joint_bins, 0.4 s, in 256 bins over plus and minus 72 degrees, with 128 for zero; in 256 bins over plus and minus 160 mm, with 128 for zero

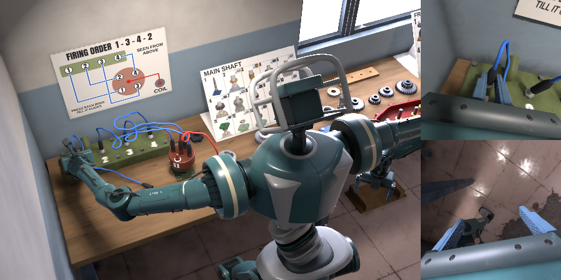R joints 48 101 -114 124 -135 35 -90, 138 -430 695, 0 0 -100, -70 -71 0, 110. L joints 48 57 -51 47 107 -21 -40, 650 585 846, 87 3 -50, 3 -100 -2, 16. Torso joints 360. Base. Camera -785 543 2211, 67 -24 -70, -37 -93 -3

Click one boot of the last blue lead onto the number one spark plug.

128 128 128 128 128 128 128 255 127 127 129 127 129 128 126 0 128 128 128 128
